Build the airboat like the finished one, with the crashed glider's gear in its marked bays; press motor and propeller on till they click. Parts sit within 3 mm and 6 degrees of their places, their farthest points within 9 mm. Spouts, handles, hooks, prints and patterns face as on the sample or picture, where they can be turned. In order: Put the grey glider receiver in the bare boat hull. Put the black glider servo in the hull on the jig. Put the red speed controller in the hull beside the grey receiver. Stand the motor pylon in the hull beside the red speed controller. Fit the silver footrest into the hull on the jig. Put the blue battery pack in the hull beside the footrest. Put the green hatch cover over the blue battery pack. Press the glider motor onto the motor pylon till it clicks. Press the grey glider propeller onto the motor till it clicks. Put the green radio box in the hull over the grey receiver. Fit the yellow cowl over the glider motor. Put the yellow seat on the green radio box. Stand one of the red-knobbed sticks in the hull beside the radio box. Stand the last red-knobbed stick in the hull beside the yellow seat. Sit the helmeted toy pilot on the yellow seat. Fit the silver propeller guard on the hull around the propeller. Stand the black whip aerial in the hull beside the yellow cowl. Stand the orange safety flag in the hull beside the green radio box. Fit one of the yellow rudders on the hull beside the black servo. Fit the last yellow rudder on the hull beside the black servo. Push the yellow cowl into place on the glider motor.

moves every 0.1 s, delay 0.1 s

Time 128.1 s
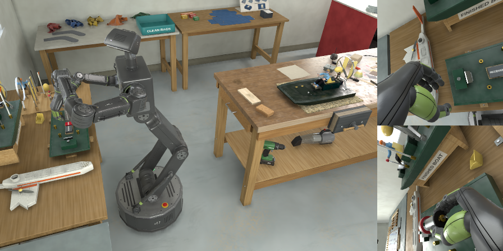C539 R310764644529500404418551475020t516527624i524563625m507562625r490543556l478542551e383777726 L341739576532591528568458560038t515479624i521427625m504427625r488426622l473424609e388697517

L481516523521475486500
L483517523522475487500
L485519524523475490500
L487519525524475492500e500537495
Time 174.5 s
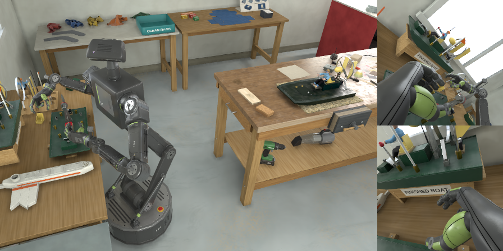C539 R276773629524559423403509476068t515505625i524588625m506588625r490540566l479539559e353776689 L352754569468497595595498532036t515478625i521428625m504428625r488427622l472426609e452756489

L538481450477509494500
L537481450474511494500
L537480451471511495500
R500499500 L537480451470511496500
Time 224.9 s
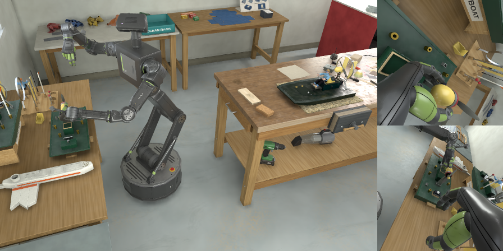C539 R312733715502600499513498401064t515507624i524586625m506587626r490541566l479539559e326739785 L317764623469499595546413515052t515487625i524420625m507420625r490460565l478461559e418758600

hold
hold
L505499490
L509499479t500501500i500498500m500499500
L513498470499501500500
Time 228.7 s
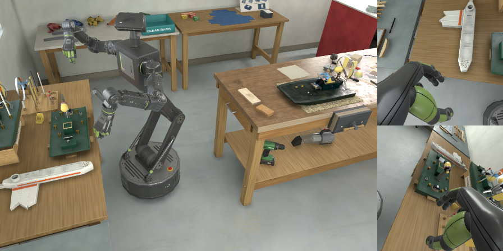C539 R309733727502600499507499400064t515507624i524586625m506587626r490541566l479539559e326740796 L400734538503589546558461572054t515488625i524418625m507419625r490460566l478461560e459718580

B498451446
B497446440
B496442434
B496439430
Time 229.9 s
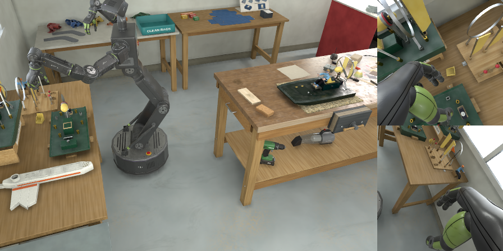C539 R310733856501600497451498413064t515507624i524586625m506587626r490541566l479539559e362740903 L282733648528589536588461528054t515488625i524418625m507419625r490460566l478461560e355718648

B498455450
B498462457
B499469465
B500477474
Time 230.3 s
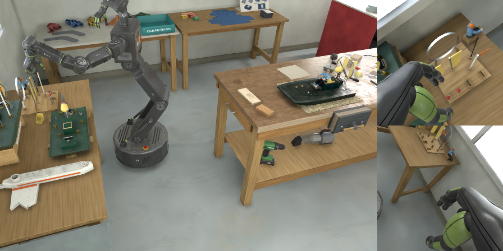C539 R323733887500600497438498421064t515507624i524586625m506587626r490541566l479539559e382740926 L263733687533589531591461514054t515488625i524418625m507419625r490460566l478461560e335718676

B500485483
B500493492
hold
hold
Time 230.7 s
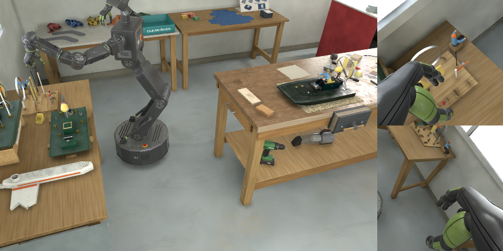C539 R329733899500600497434498425064t515507624i524586625m506587626r490541566l479539559e390739934 L258733701535589529592461509054t515488625i524418625m507419625r490460566l478461560e329718687

hold
hold
hold
L506507498
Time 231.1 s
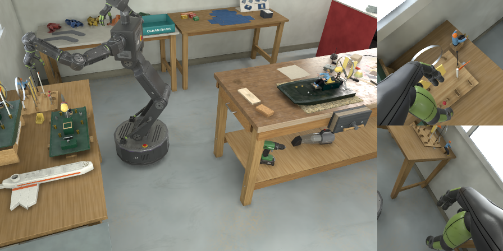C539 R328733897500600498434498425064t515507624i524586625m506587626r490541566l479539559e390740934 L258734700535589530592461509054t515488625i524418625m507419625r490460566l478461560e329718686

L511517491
L517527481499500502500
L520533474498501504500
L521536466496502506500
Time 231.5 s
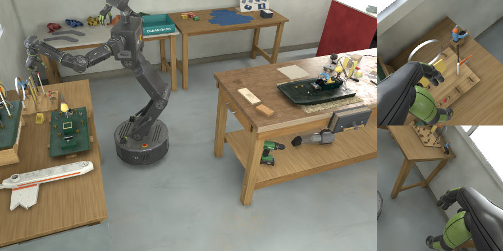C539 R328733898500600497434498425064t515507624i524586625m506587626r490541566l479539559e390740934 L261741697534589529592462509054t515488625i524418625m507419625r490460566l478461560e335722682

L518536461494504508500
L513535457492504509500
L507534455492504510500
L501534454493504511500
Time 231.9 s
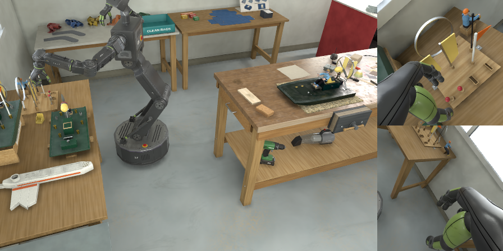C539 R328733898500600498434498425064t515507624i524586625m506587626r490541566l479539559e390740934 L268756680525595520596473508054t515488625i524418625m507419625r490460566l478461560e352723674

L497535454493504511500
L493536455493503510500
L490537458493503510500
L489537466494503509500
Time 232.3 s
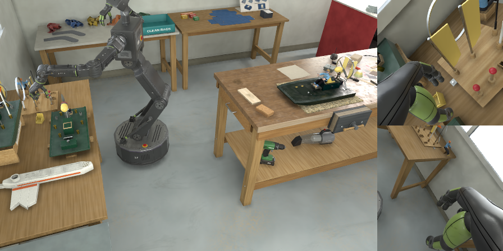C539 R328733898500600498434498425064t515507624i524586625m506587626r490541566l479539559e390739934 L266772660511599509599489504054t515488625i524418625m507419625r490460566l478461560e358724672

L489536473495502508500
L492530483496502505500
L495522491498501503500
L498511497
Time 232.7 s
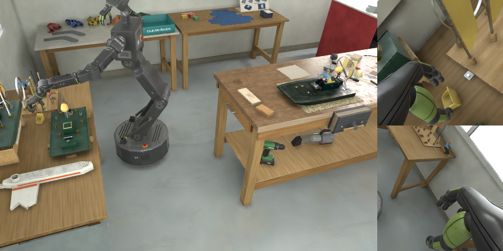C539 R328733897500600498434498425064t515507624i524586625m506587626r490541566l479539559e390739934 L261787648501600502600499501054t515488625i524418625m507419625r490460566l478461560e353730674

hold
L501499501499500500500
hold
L501498501
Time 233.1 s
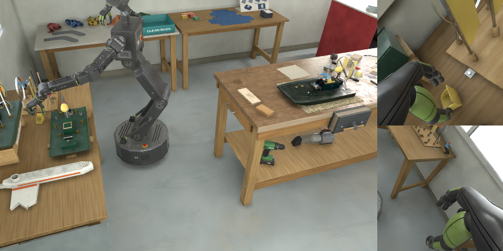C539 R328733898500600498434498425064t515507624i524586625m506587626r490541566l479539559e390739934 L260791647499600501600501501054t515488625i524418625m507419625r490460566l478461560e352732675

L501499501
L501505500e497499500
L500511500
L500513500501501501500
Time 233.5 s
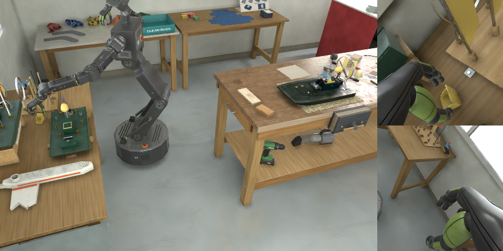C539 R328733898500600498434498425064t515507624i524586625m506587626r490541566l479539559e390739934 L260792647499600501600501501054t515488625i524418625m507419625r490460566l478461560e352732675

L501515501t500495500i500505500m500505500
L501512500
L501509501t500495500i500505500m500505500
L501504501t500496500i500505500m500505500
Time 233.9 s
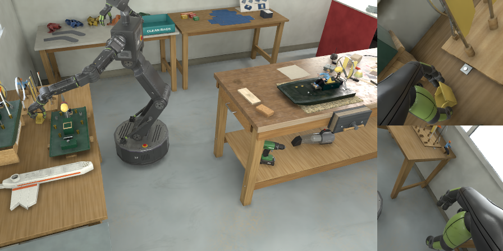C539 R328733898500600498434498425064t515507624i524586625m506587626r490541566l479539559e390739934 L260798646499600502600501500047t515485625i524422625m507422625r490460566l478461560e350735676

Lt500496500i500505500m500505500
Lt500496500i500505500m500505500
Lt500495500i500505500m500505500
Lt500499500i500501500m500501500
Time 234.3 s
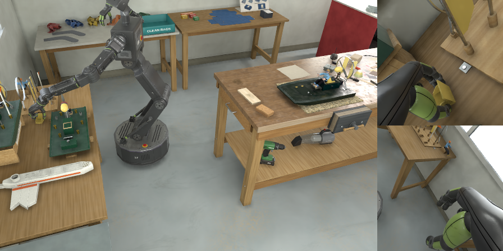C539 R328733898500600498434498425064t515507624i524586625m506587626r490541566l479539559e390739934 L260800646499600502600501500038t515481625i524428625m507428625r490460566l478461560e350736677

Lt500493498i499503499m500502499r500500499l501500499
Lt501486497i499505499m499505498r500500497l501500497
Lt501481496i499508498m499508497
L501497500t501483496r500500497l501500497
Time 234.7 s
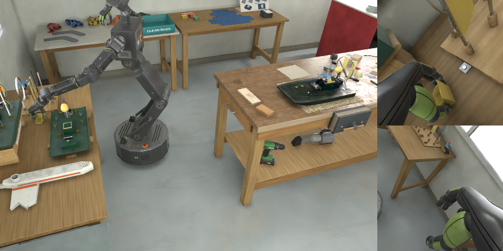C539 R328733898500600498434498425064t515507624i524586625m506587626r490541566l479539559e390739934 L260799647499600502600501500036t515479624i524428625m506429625r490460564l479461558e350736677

L502487499t501483496i499509498m500509497r500500497l501500498
L504475496l500500498
L510464491r500500497l500500498
L515457486
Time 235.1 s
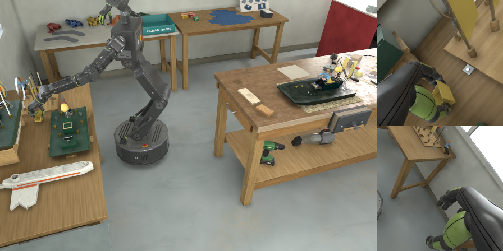C539 R328733898500600498434498425064t515507624i524586625m506587626r490541566l479539559e390739934 L262791645499600502600501500035t515479624i524429625m506429625r490460560l479461555e352731675

L523453480r500499497l500499498
L529452475
L534454472
L537457472r500499498l500499499
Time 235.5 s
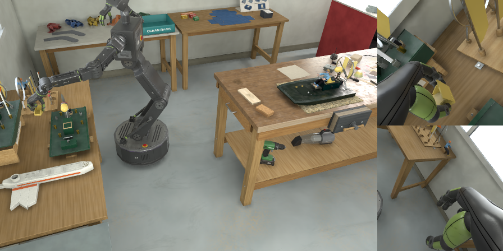C539 R328733898500600498434498425064t515507624i524586625m506587626r490541566l479539559e390739934 L271774636498600502600502500035t515479624i524429625m506429625r490459558l479460553e358724672

L539459473
L541460474
L543462474r499498499l500499499
L545464476500499500500
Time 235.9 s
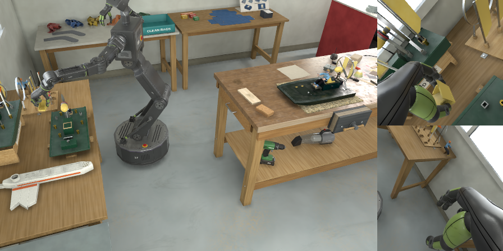C539 R328733897500600498434498425064t515507624i524586625m506587626r490541566l479539559e390739934 L288756624498600502600502499035t515479624i524429625m506429625r490458556l478459552e367716670

L548468478500497500500
L550472479500494499500e527483501
L551485482500491499500e534486502
L549501485500489500500
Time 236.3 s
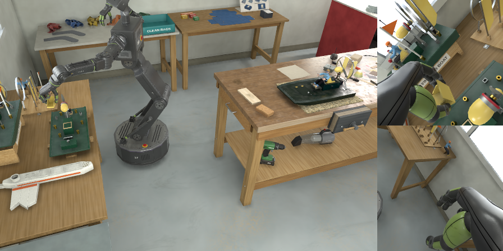C539 R328733897500600498434498425064t515507624i524586625m506587626r490541566l479539559e390739934 L308744614498600501600502506035t515479624i524429625m506429625r490457556l478458551e376708670

L538525489500488499500
L522545493500488499500
L509553496500489500500
L502549498500491500500
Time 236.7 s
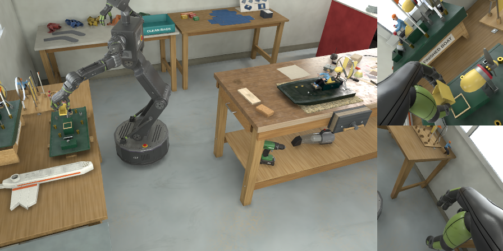C539 R329733898500600498434498425064t515507624i524586625m506587626r490541566l479539559e390739934 L322757609498600501597501523035t515479624i524429625m506429625r490457556l478458551e390706671

L500540499500494499500
L499530501500496499500
L500516501
hold
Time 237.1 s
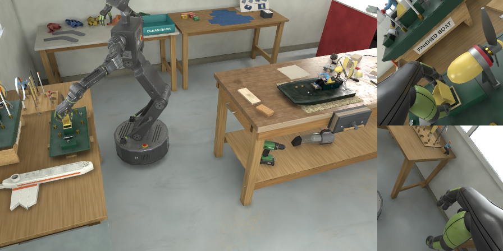C539 R329733897500600498434498425064t515507624i524586625m506587626r490541566l479539559e390739934 L322774608499600502595501532035t515479624i524429625m506429625r490457556l478458551e391710670

L500498501499500500500
L500498501
hold
hold
L499499501
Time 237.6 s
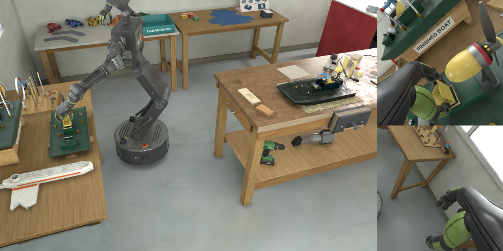C539 R329733897500600498434498425064t515507624i524586625m506587626r490541566l479539559e390739934 L322774608498600501595501532035t515479624i524429625m506429625r490457556l478458551e391710670

L499501501500501501500
L499502501500502501500
L499501501500502501500
L500502501
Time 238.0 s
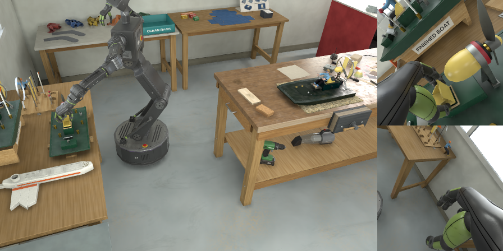C539 R329733897500600498434498425064t515507624i524586625m506587626r490541566l479539559e390739934 L322775608497600501595502530035t515479624i524429625m506429625r490457556l478458551e391711670

L500504501
L500505501
L500505501
L500504501
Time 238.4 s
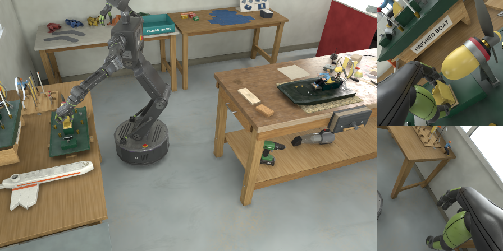C539 R329733897500600498434498425064t515507624i524586625m506587626r490541566l479539559e390739934 L322777608497600502595502530035t515479624i524429625m506429625r490457556l478458551e391712670

L499504501
hold
L500498501
hold
